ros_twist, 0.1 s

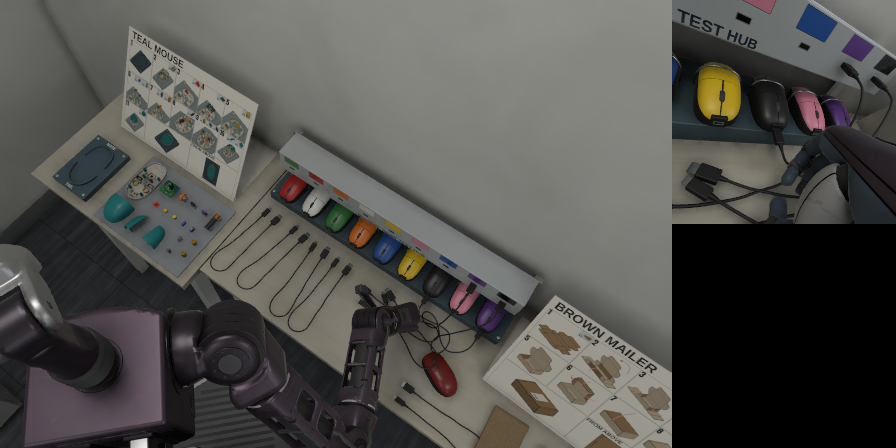R 192 -496 57, 18 2 -98, 10 -99 0, 5, tips 15 27 90, 15 53 92, 5 36 62, -8 34 55, -18 32 50. Base. Camera -133 -266 1293, 43 -9 -90, -17 -99 2

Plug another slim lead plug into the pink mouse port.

twist: {linear: {x: 0.023, y: 0.017, z: -0.079}, angular: {x: 0.02, y: -0.01, z: 0.04}}
gripper: {position: 0.006}
thumb: {thumb_x: 0.000, thumb_y: 0.000, thumb_z: 0.000}
index: {index_x: 0.000, index_y: 0.000, index_z: 0.000}
middle: {middle_x: 0.000, middle_y: 0.000, middle_z: 0.000}
ring: {ring_x: 0.000, ring_y: 0.000, ring_z: 0.000}
little: {little_x: 0.000, little_y: 0.000, little_z: 0.000}
cmd_vel: {linear: {x: 0.000, y: 0.000}, angular: {z: 0.00}}
